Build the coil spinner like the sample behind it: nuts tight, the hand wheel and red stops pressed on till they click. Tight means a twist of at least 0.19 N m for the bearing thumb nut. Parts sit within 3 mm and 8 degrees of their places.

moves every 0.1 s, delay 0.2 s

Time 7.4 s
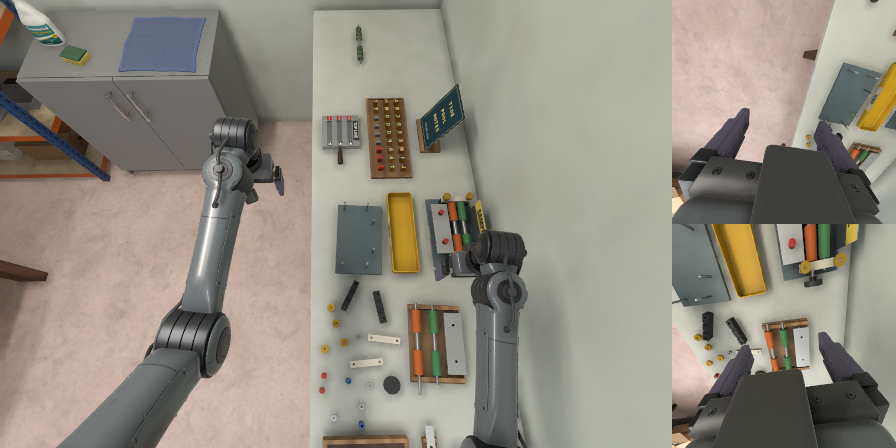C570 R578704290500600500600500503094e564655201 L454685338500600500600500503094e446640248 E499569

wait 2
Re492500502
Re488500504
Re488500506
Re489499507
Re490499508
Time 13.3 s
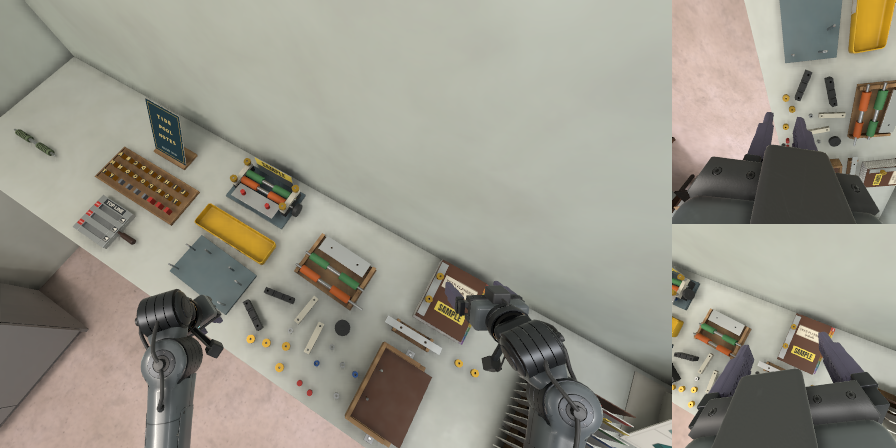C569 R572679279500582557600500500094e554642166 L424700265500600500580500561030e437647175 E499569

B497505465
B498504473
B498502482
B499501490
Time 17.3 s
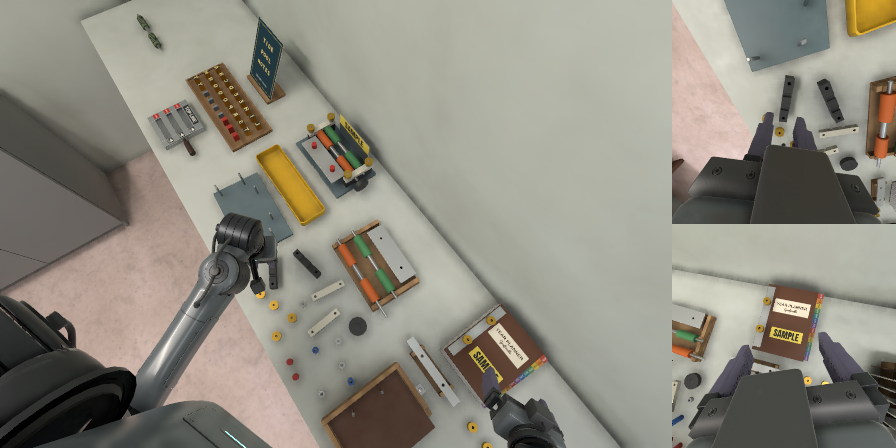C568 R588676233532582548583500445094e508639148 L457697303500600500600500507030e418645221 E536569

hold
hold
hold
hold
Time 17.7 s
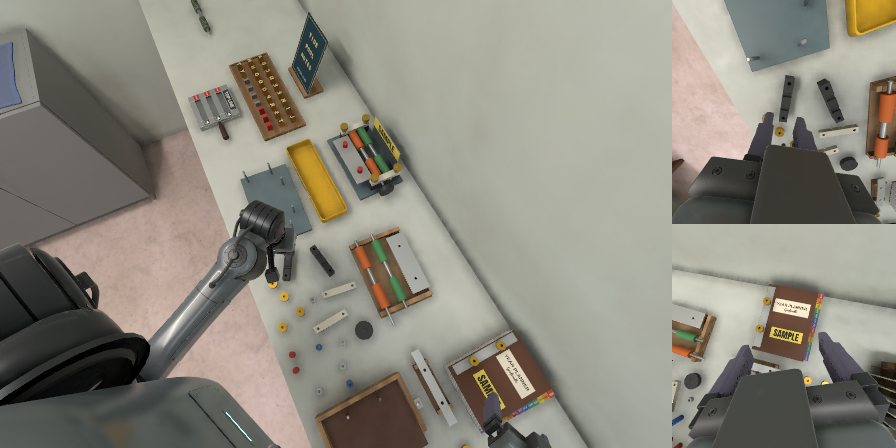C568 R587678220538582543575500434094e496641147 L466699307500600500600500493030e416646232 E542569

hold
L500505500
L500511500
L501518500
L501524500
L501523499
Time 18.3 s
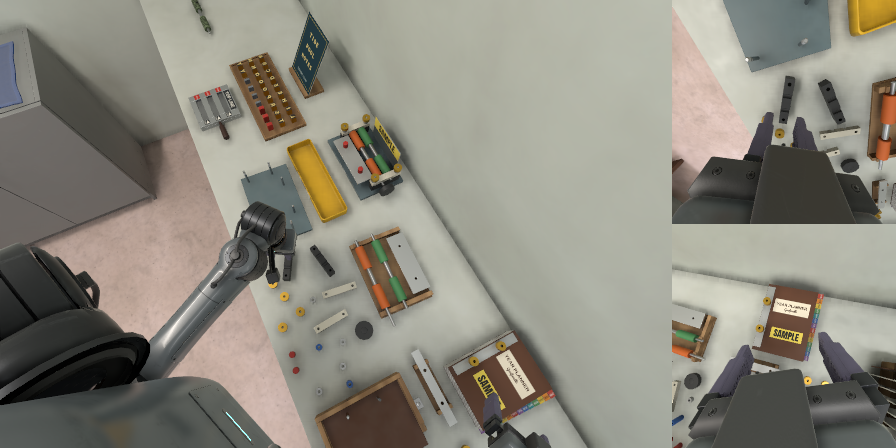C568 R587678220538582543575500434094e495641147 L466701307500600500600500493030e416646232 E542569

L500518499
L499513500
L500509500
L500504500
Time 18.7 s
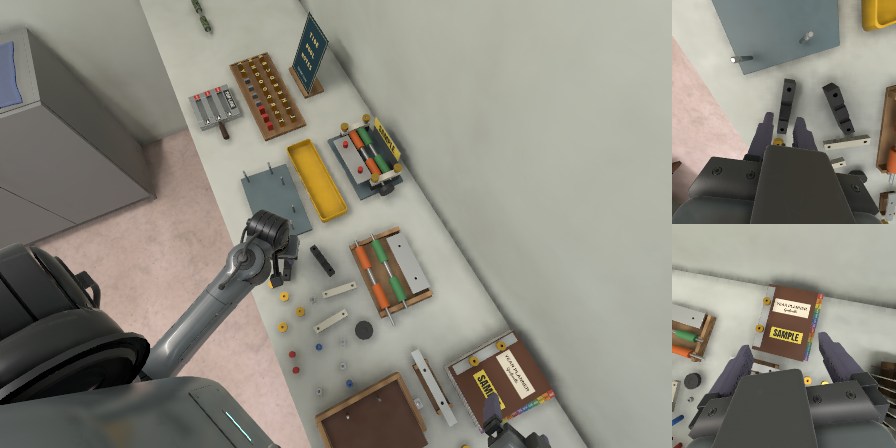C568 R587678220538582543575500434094e495641147 L466710307500600500600500493030e419647231 E542569

hold
hold
L500500500
hold
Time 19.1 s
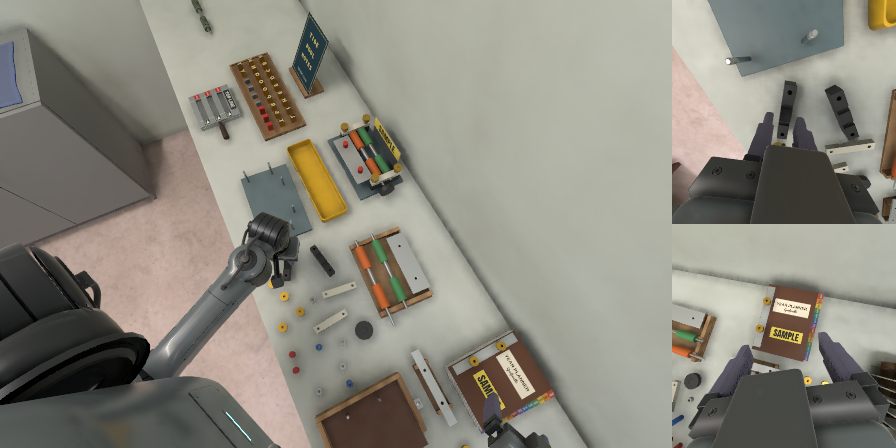C568 R587678220538582543575500434094e495641147 L466713307500600500600500493030e419647230 E542569

hold
L501506500500499500500
L502512500500498500500
L502517500500497500500
L502521500
L501518500500499500500
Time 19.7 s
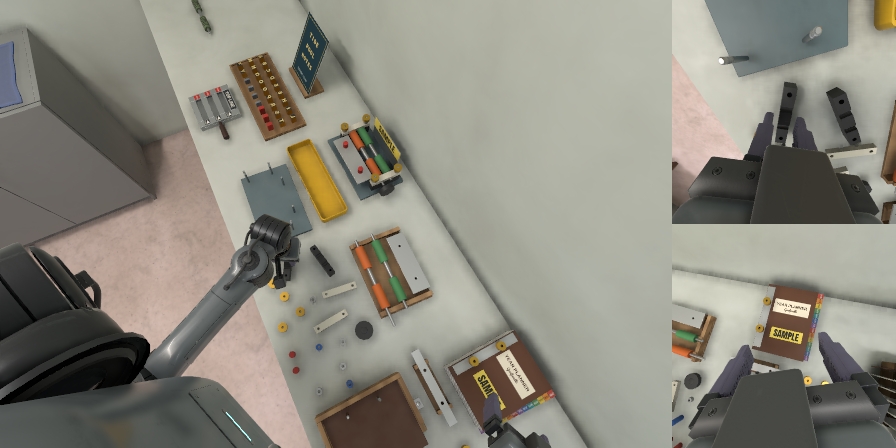C568 R587678220538582543575500434094e495641147 L467716307500600500600500495030e420647231 E542569

L501511500
L500505500
hold
hold
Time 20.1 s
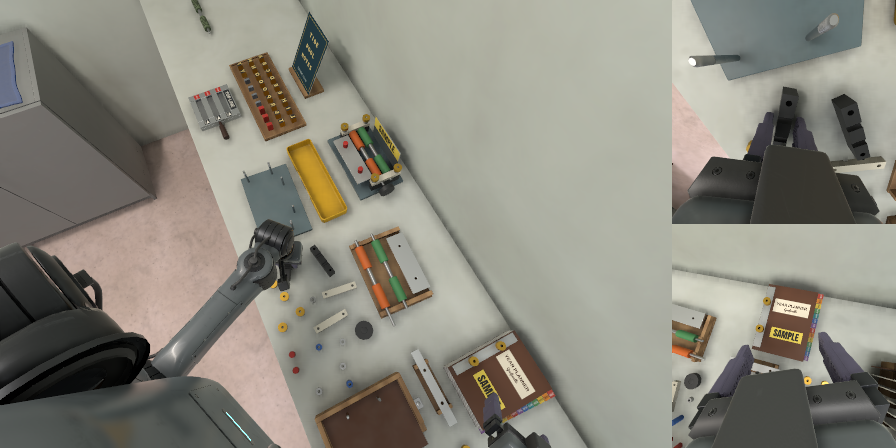C568 R587678220538582543575500434094e495641147 L467723307500600500600500496030e423648231 E542569

L500500500
L500500500500500500470
hold
hold
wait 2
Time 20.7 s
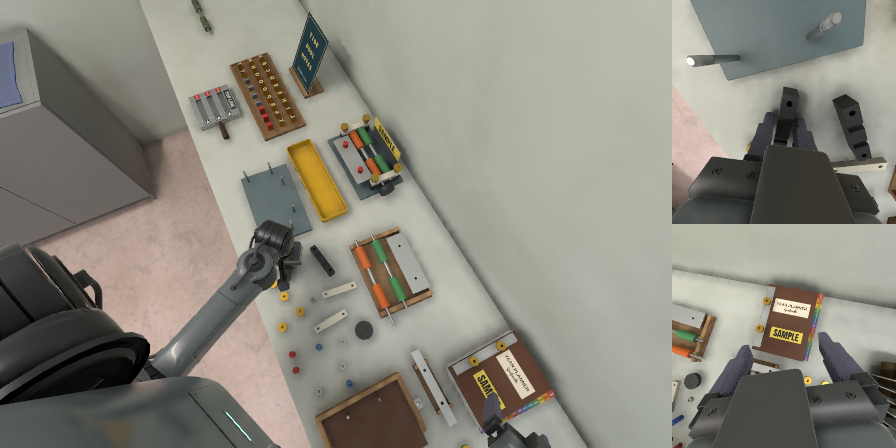C568 R587678220538582543575500434094e495641147 L467723307500600500600500496024e423648231 E542569

hold
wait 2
L500493500
L500483500
L500469501
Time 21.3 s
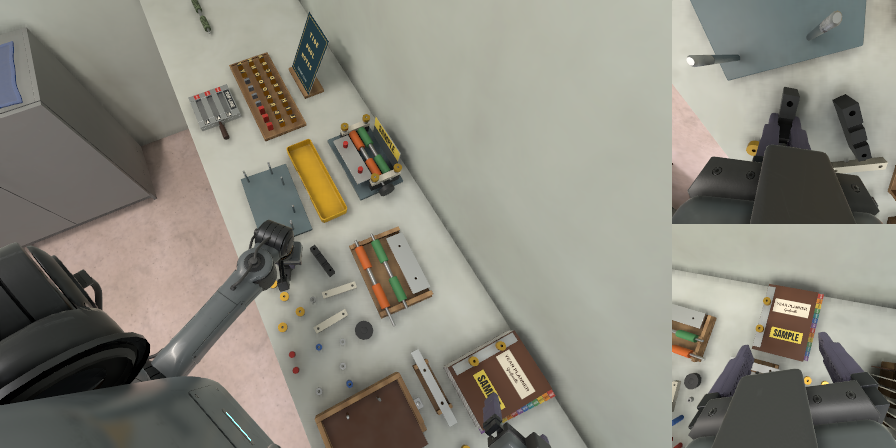C568 R587678220538582543575500434094e495641147 L467723307500600500600500496017e423648231 E542569

L499457502
L497456508
L494462516499503500500
L490475530499510500500
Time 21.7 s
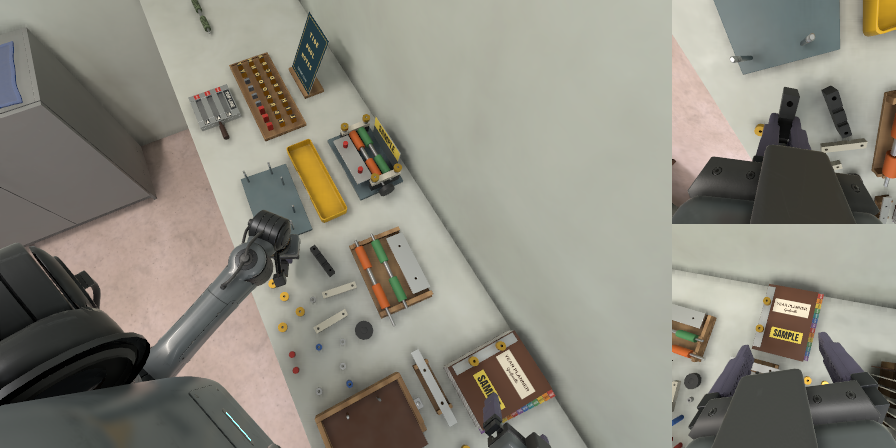C568 R586678220538582543575500434094e495641147 L467708308500600500600500496017e418647231 E542569

L485488544500517500500
L482496552500525500500
L480499554500531500500
L479500556501533500500
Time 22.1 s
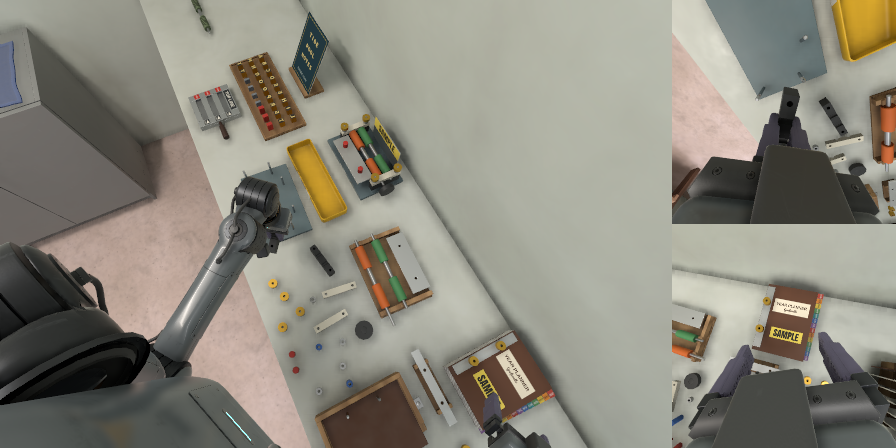C568 R587678220538582543575500434094e495641147 L461699323500600499597500477017e425649238 E542569

L479500556501534501500
L480500556501534501500
L480499555501533500500
L481499552501529500500
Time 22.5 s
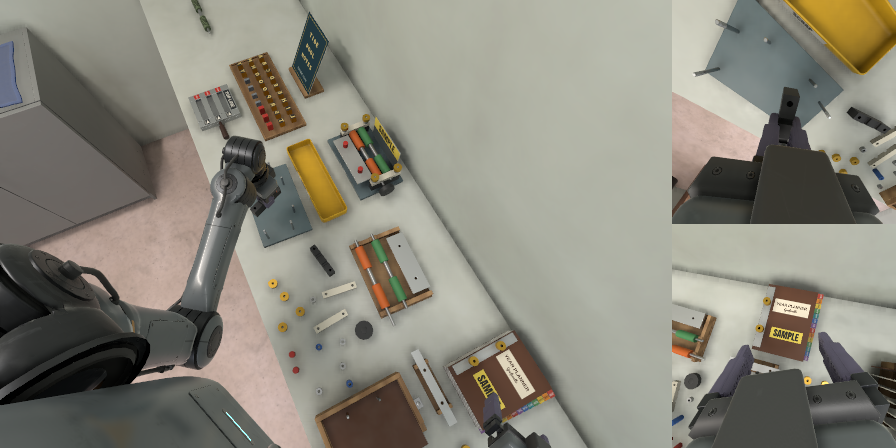C568 R587678220538582543575500434094e495641147 L453699347500600499574500432017e436652256 E542569

L482500548501523500500
L485501539500515500500
L490503528500507500500
L494506516
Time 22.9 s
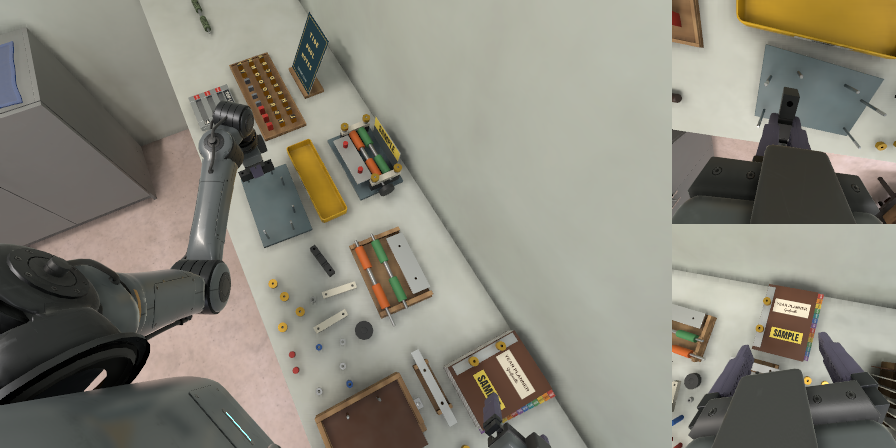C568 R586678220538582543575500434094e495641147 L444699369500600500542500409017e439649277 E542569

L497508508
hold
hold
L500500500
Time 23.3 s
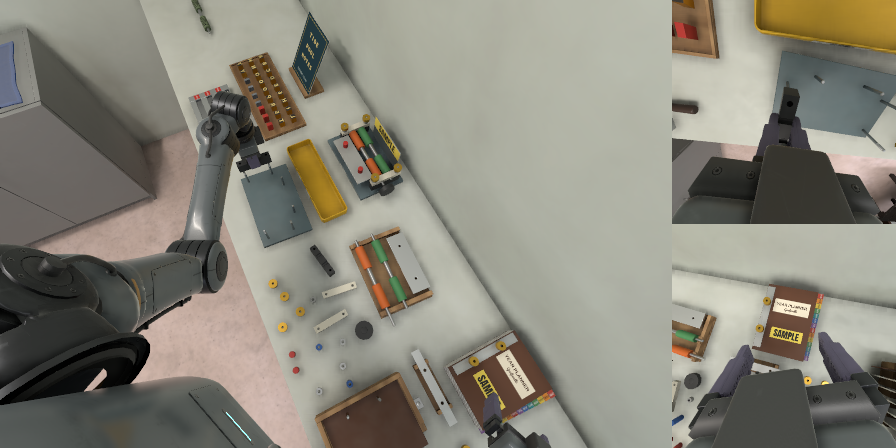C568 R587678220538582543575500434094e495641147 L442702375500600499538499408017e437646286 E542569

hold
hold
hold
L499504499500501500500
L499509499
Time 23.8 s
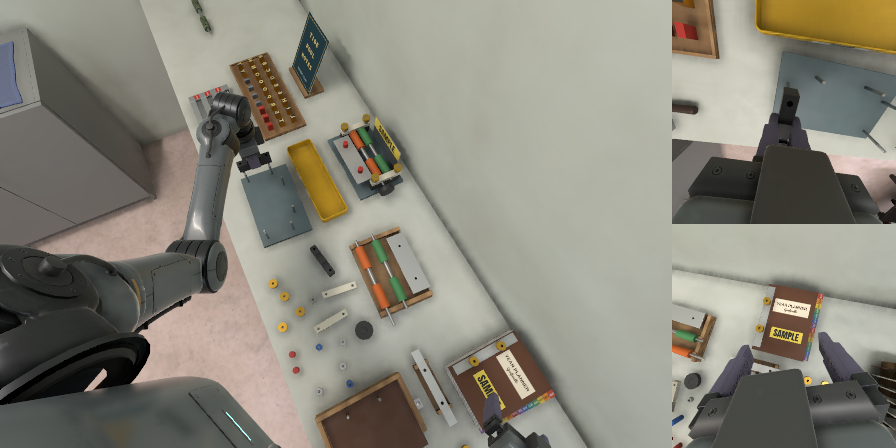C568 R587678220538582543575500434094e495641147 L442702376500600500538500408017e437646286 E542569

L499513499
L499514500
L500512500
L500509501
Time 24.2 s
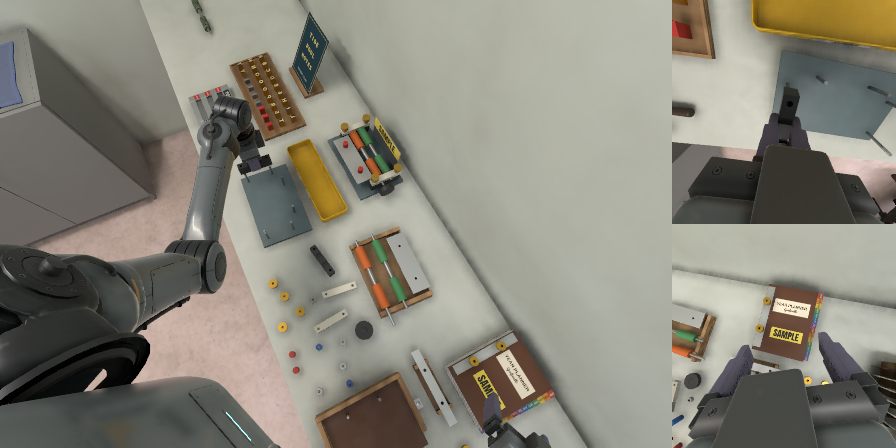C568 R587678220538582543575500434094e495641147 L442705375500600500538500407017e436646286 E542569

L500505500
hold
hold
L500500500
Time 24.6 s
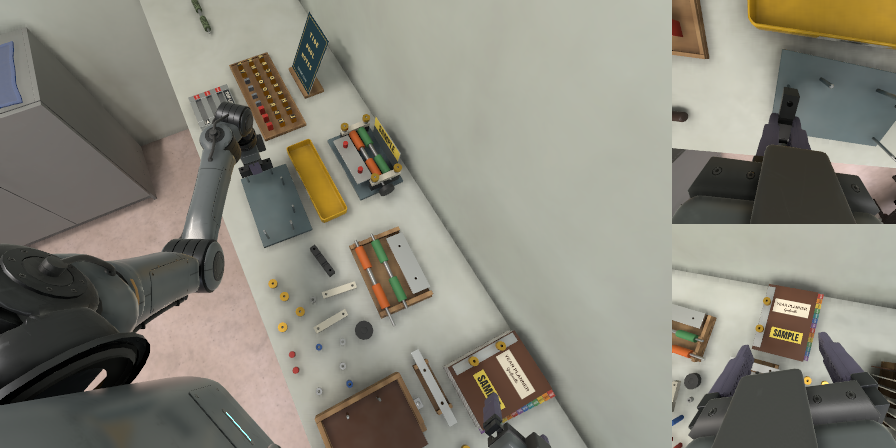C568 R587678220538582543575500434094e495641147 L442709375500600500538500407017e435646286 E542569

L500501500
L500504500
L500508500
L500513500
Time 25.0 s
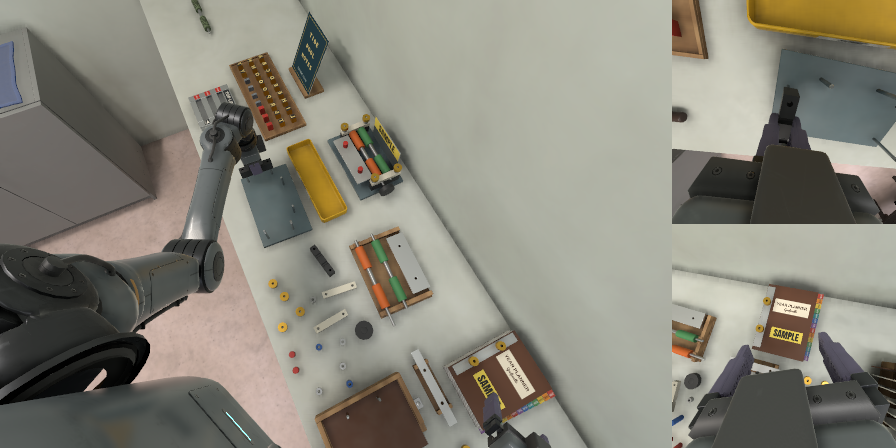C568 R587678220538582543575500434094e495641147 L442710375500600500538500407017e435646286 E542569

L500516500
L500516501
L500514501
L500511500
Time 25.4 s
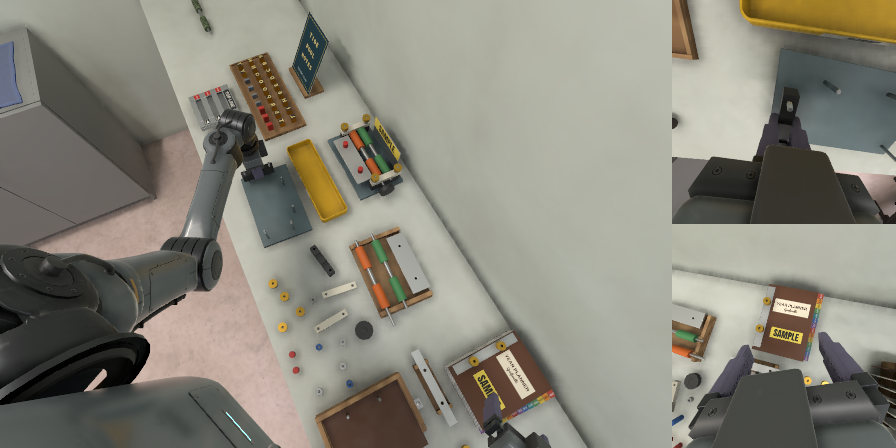C568 R587678220538582543575500434094e495641147 L442716375500600499538499407017e435645287 E542569

L500507500
L500503500
L500501500
hold
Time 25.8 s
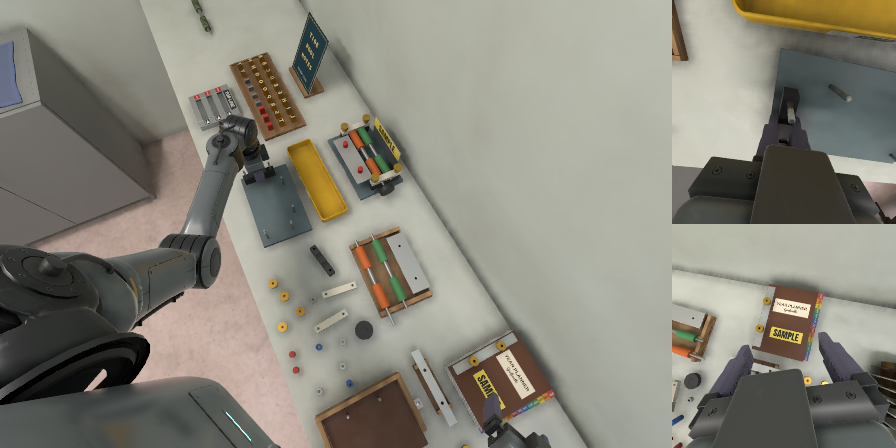C568 R587678220538582543575500434094e495641147 L442720375500600500538500407017e434645288 E542569

hold
L500501500500500500510
L500501500500500500509
hold
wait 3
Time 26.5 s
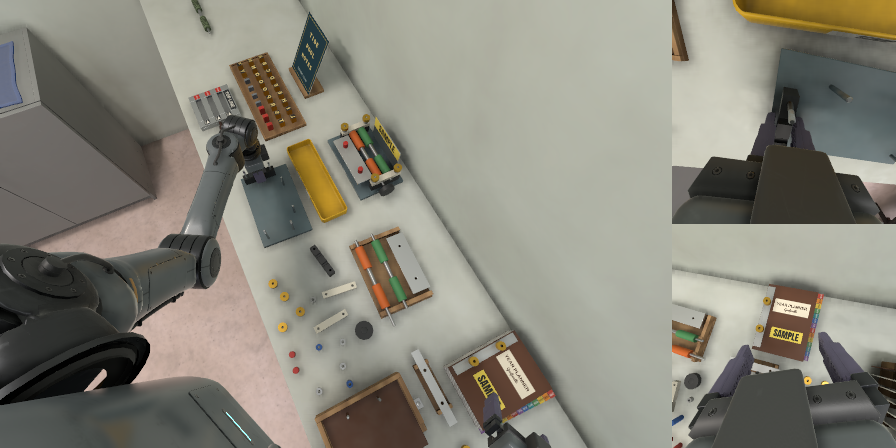C568 R587678220538582543575500434094e495641147 L442720375500600500538500407027e434645288 E542569

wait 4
L500493499500500500504
L500484499
L500472499
L502461498
